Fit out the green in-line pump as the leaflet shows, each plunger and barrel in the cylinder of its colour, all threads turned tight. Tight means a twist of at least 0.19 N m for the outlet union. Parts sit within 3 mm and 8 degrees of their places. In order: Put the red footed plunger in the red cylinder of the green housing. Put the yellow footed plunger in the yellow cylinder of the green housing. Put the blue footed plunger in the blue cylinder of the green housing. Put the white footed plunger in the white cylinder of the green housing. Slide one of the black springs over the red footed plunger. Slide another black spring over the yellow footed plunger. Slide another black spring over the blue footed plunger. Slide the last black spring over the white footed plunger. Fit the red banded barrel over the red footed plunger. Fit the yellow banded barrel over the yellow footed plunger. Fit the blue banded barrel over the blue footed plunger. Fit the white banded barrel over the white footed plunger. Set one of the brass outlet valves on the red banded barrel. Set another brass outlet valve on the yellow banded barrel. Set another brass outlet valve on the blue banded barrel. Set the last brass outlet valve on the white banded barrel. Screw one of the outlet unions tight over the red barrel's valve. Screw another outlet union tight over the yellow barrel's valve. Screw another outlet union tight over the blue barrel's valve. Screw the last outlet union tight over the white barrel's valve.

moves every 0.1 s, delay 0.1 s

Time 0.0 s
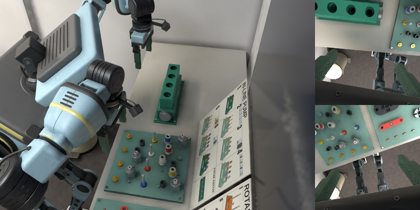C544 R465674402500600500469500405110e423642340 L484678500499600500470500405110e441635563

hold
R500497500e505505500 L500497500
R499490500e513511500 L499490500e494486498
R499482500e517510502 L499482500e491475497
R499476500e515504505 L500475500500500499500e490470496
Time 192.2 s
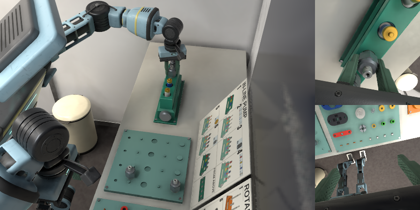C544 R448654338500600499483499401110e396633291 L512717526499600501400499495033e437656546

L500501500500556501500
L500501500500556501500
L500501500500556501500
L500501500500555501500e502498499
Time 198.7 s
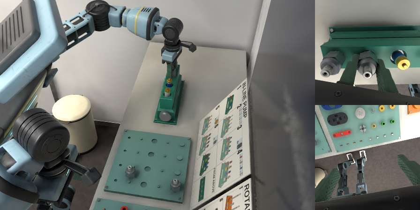C544 R448654338500600499483499401110e396633291 L512717526499600501449501414033e437656546

L499501500500556501500e503499499
Re503503500 L500501500500556501500
L500501500500556501500
L500501500500556501500
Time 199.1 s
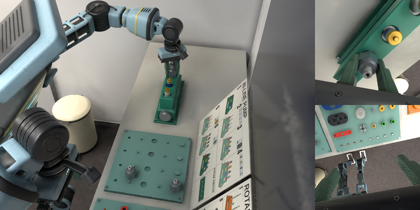C544 R448654338500600499483499401110e396633291 L512717526499600501402499480033e437656546

L499501500500556501500e501499500
L499501500500556501500
L500501500500556501500
L500501500500556501500
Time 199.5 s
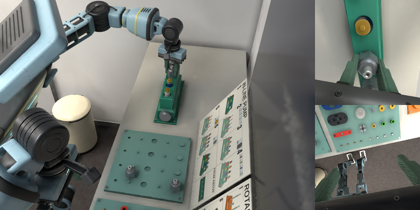C544 R448654338500600499483499401110e397633291 L512717526499600501419499559033e437656546

L500501500500554501500e501500499
L500501500500549501500
L500500500500536501500
L500500500501517501500
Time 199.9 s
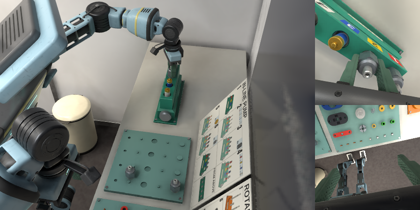C544 R448654338500600499483499401110e397633291 L512717526499600500485499599033e437657546

L500500500501505501500
hold
hold
L500500500501500501513
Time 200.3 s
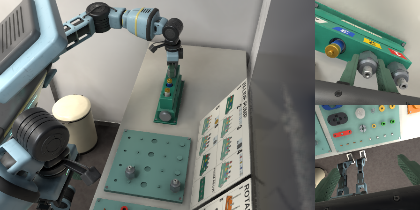C544 R448654338500600499483499401110e397633291 L512717526499600501501499600033e437658546

hold
hold
hold
L500500501500490500500
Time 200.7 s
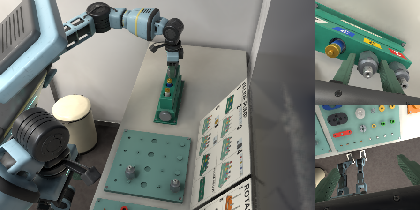C544 R448654338500600499483499401110e397633291 L512717526498600501501499600046e438657546

L500500500500473500500
L500501500500458500500e500497500
L500500500500449500500
L500499500501445500500
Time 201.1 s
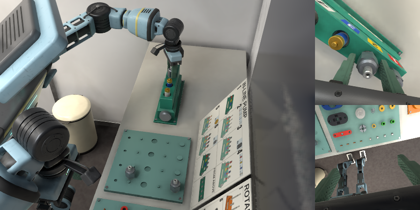C544 R448654338500600499483499401110e397633291 L512717526498600501466498594046e438657545

L500500500501444500500e500498500
L500500500501444500500
L500500500500444500500
L500500500500444500500e499498501
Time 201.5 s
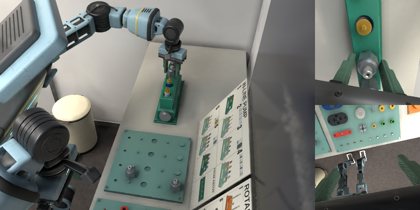C544 R448654338500600499483499401110e397633291 L512717526498600501408498539046e438656545

L500500501501444500500
L500500500501444500500
L500501500501444500500e500498501
L500500500501444500500
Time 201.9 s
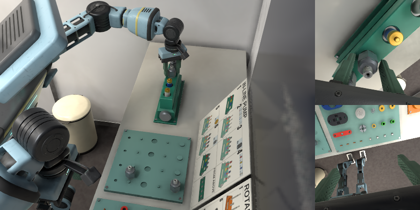C544 R448654338500600499483499401110e397633291 L512717526498600501410498457046e438656545

L500499499500444500500
L500500500500444500500e499499501
L500501501501444500500
L500500500501444500500e500498501
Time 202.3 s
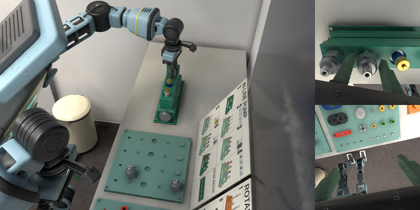C544 R448654338500600499483499401110e397633291 L511717526498600501471500404046e438656545

L500500499501444500500
Re500501500 L500499500500444499500e500496500
L500500500500444500500
L500500500500444500500
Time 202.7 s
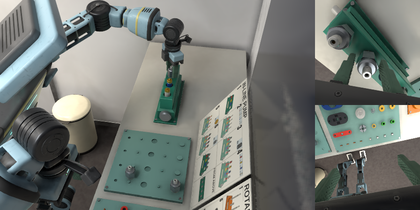C544 R448654338500600499483499401110e397633291 L512717526498600501551502414046e438655545

L500500500501444500500
L500500500501444500500e499497499
L500500500501444500500
L500500500500447500500
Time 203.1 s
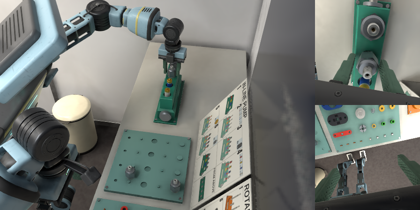C544 R448654338500600499483499401110e397633291 L511717526498600501598502480046e438654545

L500501500500452500500e499499500
L500500500501465500500
L500499499501483500500
hold
